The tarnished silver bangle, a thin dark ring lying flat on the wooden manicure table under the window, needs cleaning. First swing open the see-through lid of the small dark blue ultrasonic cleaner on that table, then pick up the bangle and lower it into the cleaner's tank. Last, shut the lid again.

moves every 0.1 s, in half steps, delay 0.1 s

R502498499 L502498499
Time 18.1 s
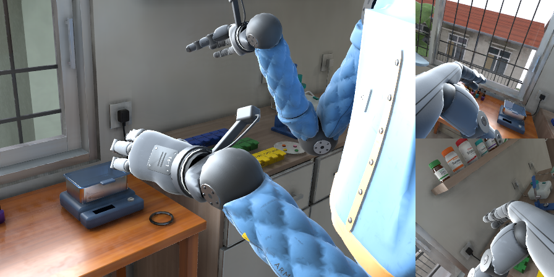C521 R499546525417538540543500590096t517487622i529606624m506607625r482607621e569592499 L485572413500551586595526485096t517513622i529394624m506393625r482393621e564590327

Rm500498500
Rm500481499r501490501
Rm500456486r504458495
Ri500499500m500444464r505437468
Rm500457457r504448448
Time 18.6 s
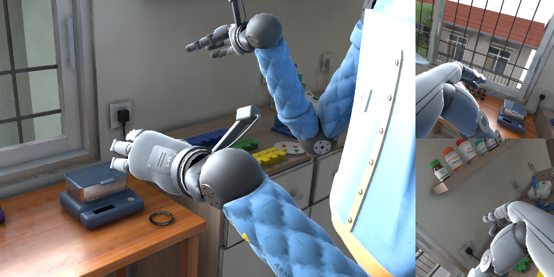C521 R499546525417539540543500590080t517487622i529606624m506563611r486565615e569592499 L485572413500551586595526485096t517513622i529394624m506393625r482393621e564590327

Rm500481468r501475453
Rm500495486
Rm500498494r500500492
Ri500499501m500500495
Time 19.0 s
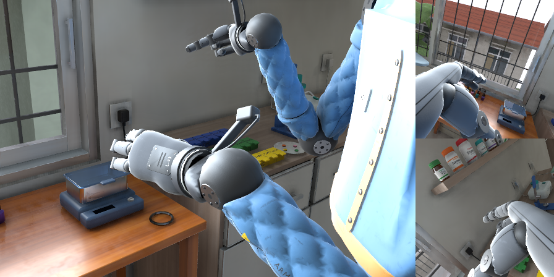C521 R499546525417539540543500590071t517487622i529605624m506544579r487540568e569592499 L485572413500551586595526485096t517513622i529394624m506393625r482393621e564590327

R497500499502498499500t500506502i499489502
R491506499505496496500t500511502i498483500e508504493
R481516497511490491500t500512502i499486499e519508488
R473524496519484488500t500511500i499490493e528508500
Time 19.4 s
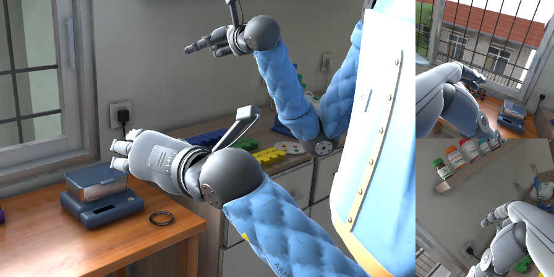C521 R496548525417540538540494592053t517497624i527589624m506544575r487540567e571593498 L485572413500551586595526485096t517513622i529394624m506393625r482393621e564590327

R470528495524482484500t500510494i500495493e533504519
R470530495525480481500t500509491i500496493e535498533
R470532495525480481500t500508495i500497498e533496539
R468534496526478483500t500510502i499489496m500500498r500500497e527494541
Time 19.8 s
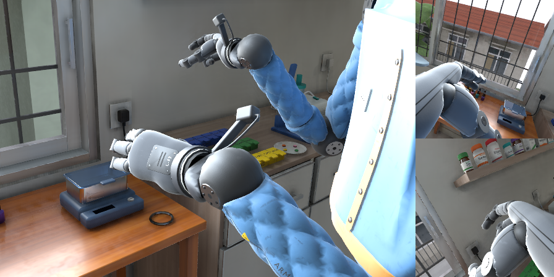C521 R489555524417544534524473593038t517509617i527583617m506544575r487540567e578593504 L485572413500551586595526485096t517513622i529394624m506393625r482393621e564590327

R466534496524478484500t500499500i500500499m500499500r500500499e523492540
R464536497523480482500t500500499i500501500e516488539
R462536496525480481500t500505497i500498501m500500499r500500499
R462536496525478481500t500499497i500502500m500500501r500500501
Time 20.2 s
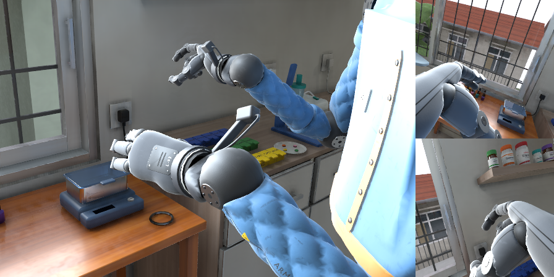C521 R480564523419549530505454589033t517512618i527580616m506543574r487540566e582591513 L485572413500551586595526485096t517513622i529394624m506393625r482393621e564590327

R462538498525478481500t500501500i500497498m500500499r500500499
R461540499525478481500t500504501i500495498m500500497r500500497
R460540501525480481500t500497498i500503500m500500501r500500501
R460538501524480484500m500500502e490478534
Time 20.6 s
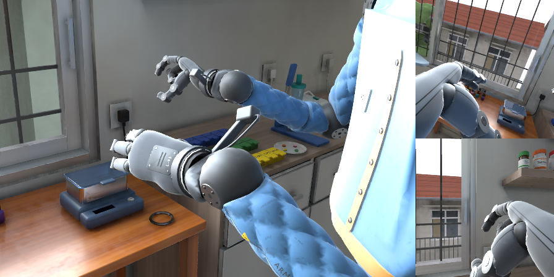C521 R471573523422556528484439577028t517515617i526576615m506544572r487540564e582588520 L485572413500551586595526485096t517513622i529394624m506393625r482393621e564590327

R459540499524478484500t500495497
R459542499525478481500
R458544502525478481500
R456542503525480481500
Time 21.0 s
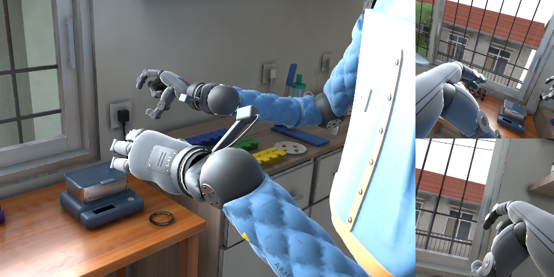C521 R461583523425561526464429560036t517510614i527582615m506544575r487540567e579583526 L485572413500551586595526485096t517513622i529394624m506393625r482393621e564590327

R456544503525480481500
R456544503523478482500
R458544502523478482500e467480515
R458542504524480484500e465482510
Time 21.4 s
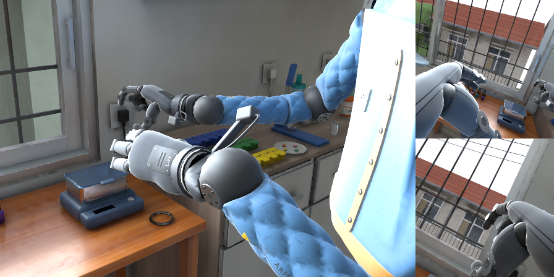C521 R451594524430566527446426540036t517510614i527582615m506544575r487540567e573579529 L485572413500551586595526485096t517513622i529394624m506393625r482393621e564590327

R467536503518484486500e469486504
R477522501511490491500
R489510500507494495500
hold
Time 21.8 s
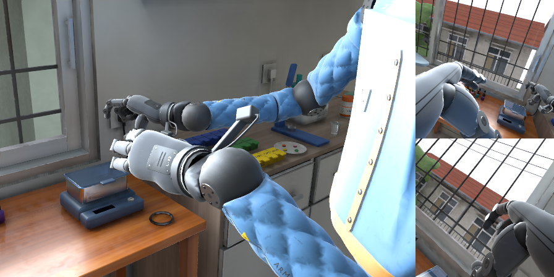C521 R446600525433568528437427527036t517510614i527582615m506544575r487540567e568577529 L485572413500551586595526485096t517513622i529394624m506393625r482393621e564590327

hold
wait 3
R501494497
hold
hold
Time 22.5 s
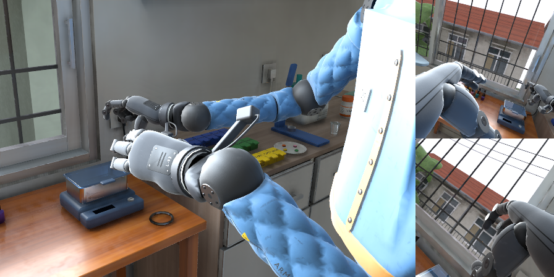C521 R445600525433568528437427527036t517510614i527582615m506544575r487540567e568577529 L485572413500551586595526485096t517513622i529394624m506393625r482393621e564590327

R504496499
R504500499e501512491 L502502499
R502512499e506538476 L502512499e495512493
R501528497e509562464 L502528499e494524490
R502542499e509574458 L502540499e494534490
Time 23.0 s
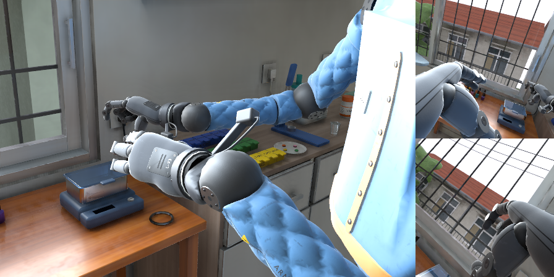C521 R446602525433569528437427527036t517510614i527582615m506544575r487540567e569584525 L485574413500551586595526485096t517513622i529394624m506393625r482393621e564593326

R502550499e507576454 L502550499e498538490
R502548499e505570459 L502548499e498538490
R502540499e503562469 L504542499e495538493
R502536499e500556474 L502536499e494540496
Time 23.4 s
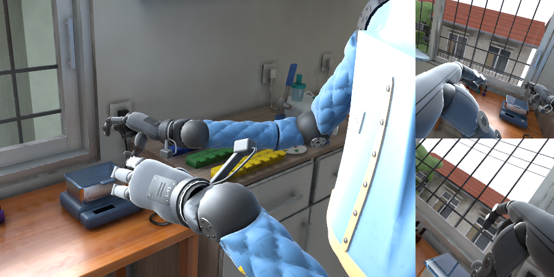C521 R445613525433569528437427527036t517510614i527582615m506544575r487540567e571600517 L485585413500551586595526485096t517513622i529394623m506393625r482393621e563601324

R504536499e501554476 L502536499e494540496
R502538499e500556472 L502538499e494540496
R502538499e497556471 L502540499e494540496
R502536499e498554473 L502538499e494540496
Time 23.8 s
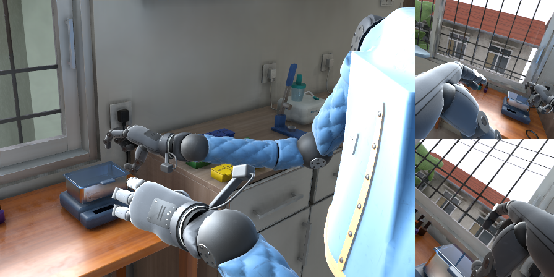C521 R446623525433569528437427527036t517510614i527582615m506544575r487540567e571612511 L484594413500551586595526485096t517513622i529394624m506393625r482393621e563610323

R502534499e497554471 L504536499e493538494
R502532499e495554467 L504534499e491538495
R502522499e495552472 L502524499e488538496
R502508499e496536474 L502510499e488524496
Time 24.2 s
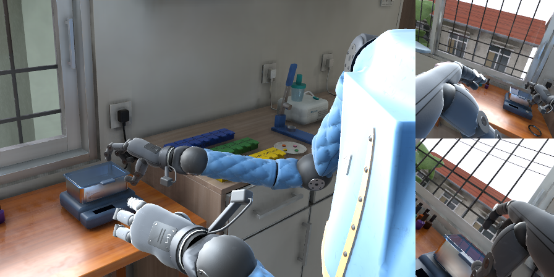C521 R445630525433569528437427527036t517510614i527582615m506544575r487540567e571623505 L485602413500551586595526485096t517513622i529394624m506393625r482393621e561619322

Re496514480
hold
L504498500
R503500501
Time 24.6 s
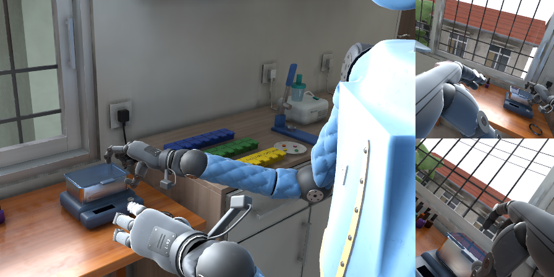C521 R446631524433569528437427527036t517510614i527582615m506544575r487540567e571625503 L485603413500551586595526485096t517513622i529394624m506393625r482393621e561620322

hold
R495504504
R486512508501500502500
R473522513
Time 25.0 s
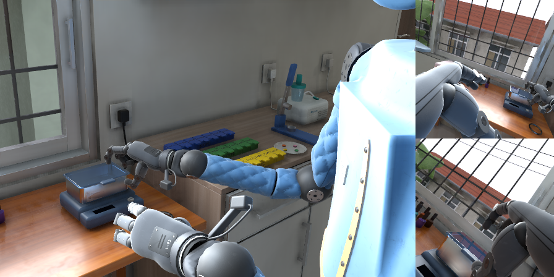C521 R445632525433568528437427527036t517510614i527582615m506544575r487540567e569625502 L485603413500551586595526485096t517513622i529394623m506393625r482393621e561620322

R464530517501500504500
R462528518
R464518517
R469506515
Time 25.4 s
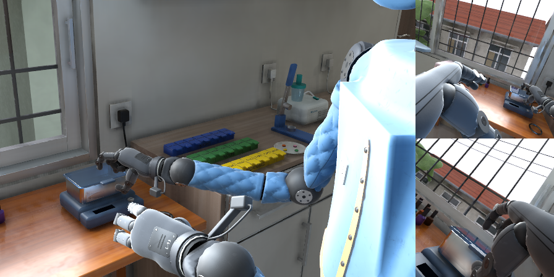C521 R436638529432567529438426526036t517510614i527582615m506544575r487540567e560624497 L485603413500551586595526485096t517513622i529394623m506393625r482393621e561620322

R475498512
R484486509
R491476506
R496466506
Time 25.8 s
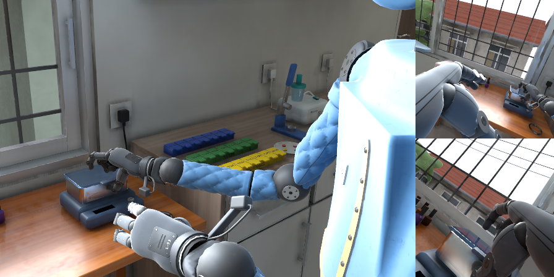C521 R431637531432567529438426526036t517510614i527582615m506544575r487540567e556622499 L485603413500551586595526485096t517513622i529394623m506393625r482393621e561620322

R493458509499500498500
R487450516500500496500
R480446521499500496500
R476444527499500496500t500501499
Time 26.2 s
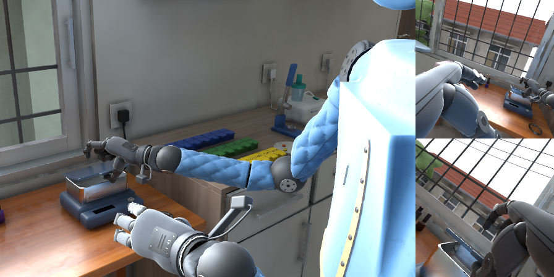C521 R429629534433568529437427526037t517509614i527582615m506544575r487540567e553618508 L485603413500551586595526485096t517513622i529394623m506393625r482393621e561620322

R473444530499500496500
R471448535499500496500
R466454539498500494500t499501500
R464460540
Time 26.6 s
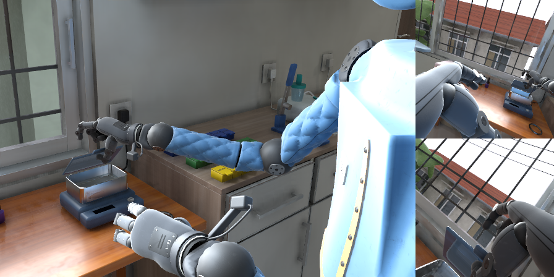C521 R422618541435571528435429528036t517510613i527582615m506544575r487540567e546609517 L485603413500551586595526485096t517513622i529394624m506393625r482393621e561620322

R463468543499500496500
R466478539499500496500
R470484533499500496500
R478490526
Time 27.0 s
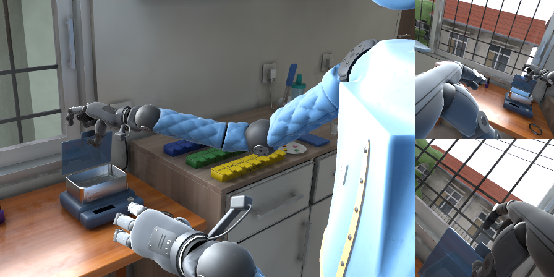C521 R414613550438573527433432529036t517510614i527582615m506544575r487540567e537599521 L485603413500551586595526485096t517513622i529394624m506393625r482393621e561620322

R486492519
R495496509
hold
R502496499
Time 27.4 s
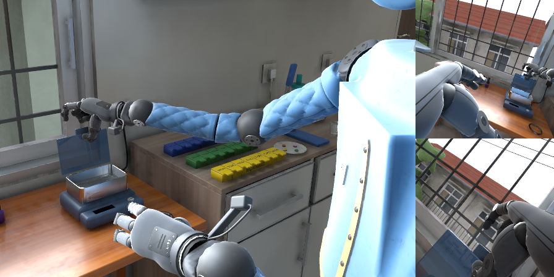C521 R411612554438574527432432529036t517510614i527582615m506544575r487540567e534596521 L485603413500551586595526485096t517513622i529394624m506393625r482393621e561620322

hold
hold
R513496488499496496500t501503496i500497496
R525494477499494492500t501508494i500492493
R545494462500490485500t500511495i499489494
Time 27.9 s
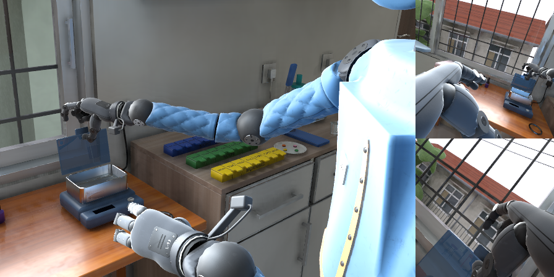C521 R412612552439575525430434528033t517512612i527580613m506544575r487540567e537596524 L485603413500551586595526485096t517513622i529394624m506393625r482393621e561620322

R562498449503484480500t500511497i499490497e554500554
R573510445501480476500t500511499i500495500
R580522446500478474500t500502500i499495500
R581534450501478471500t500504500i499495500
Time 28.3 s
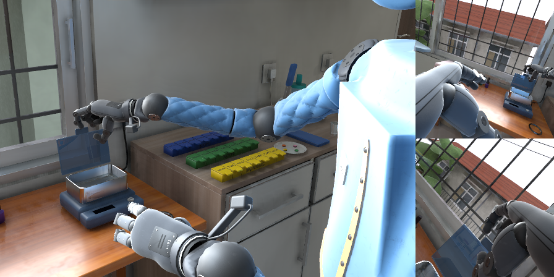C521 R424613543447582521420443520016t517524608i526569609m506544575r487540567e547597532 L485603413500551586595526485096t517513622i529394623m506393625r482393621e561620322

R582542456501480471500t500498499i499495498m500500499r500500499
R581546459500480472500t500498500i500498500m500501500r500500501
R581546459500478472500t500502500m500501500r500500501
R578552462502478473500t500502500i500498500m500500501r500500501
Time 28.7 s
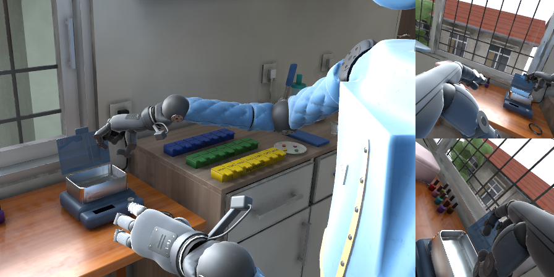C521 R444623532464592514407463504013t517524607i526565608m506544575r487540567e561593544 L485603413500551586595526485096t517513622i529394624m506393625r482393621e561620322

R570558465502480473500t501509497i499492496m500499497r500500497
R561568469500480472500t500501500i500499500m500499500r500500499
R552576473500480472500i500503501
R545578478500480474500t499498501
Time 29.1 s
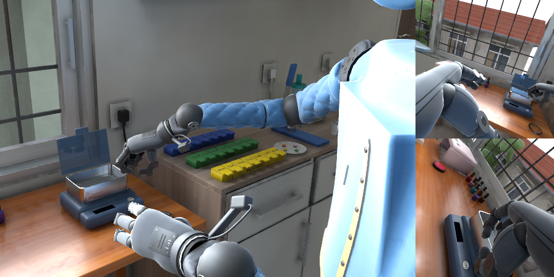C521 R458638525481598511402482489006t518530607i525561607m506543574r487540566e566591546 L485603413500551586595526485096t517513622i529394623m506393625r482393621e561620322

R539572478502482478500r500500501
R530554484500488483500
R520534490500492489500
R510514494
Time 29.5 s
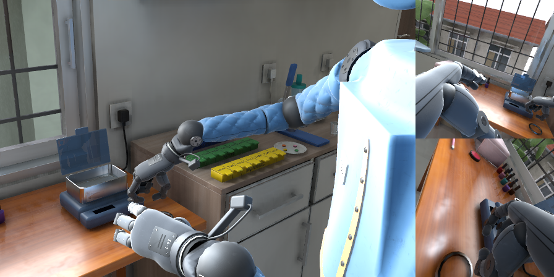C521 R466653521495599510403497478009t517528607i526565609m506543575r487540567e565593545 L485603413500551586595526485096t517513622i529394624m506393625r482393621e561620322

R505502496501498497500
R502496499
hold
R502498499
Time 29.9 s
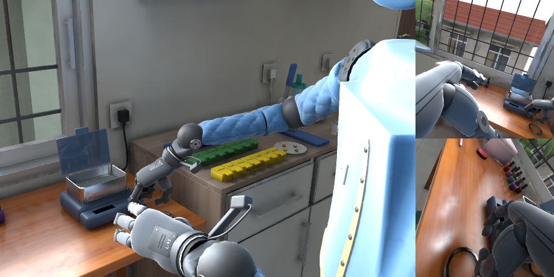C521 R467654521496599510403499476009t517528607i526565609m506543575r487540567e565593545 L485603413500551586595526485096t517513622i529394623m506393625r482393621e561620322

R502508499
R501522497
R503534497
R503540497
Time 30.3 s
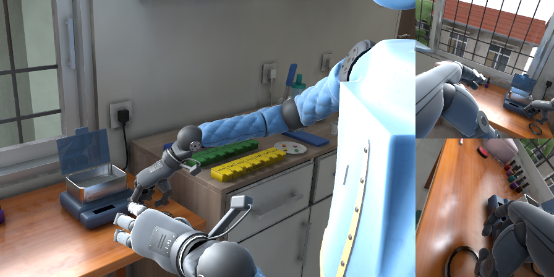C521 R467656521496599510403499476009t517528607i526565609m506543575r487540567e565594544 L485603413500551586595526485096t517513622i529394624m506393625r482393621e561620322

R501536497
R501528497
R502518499
R502510499
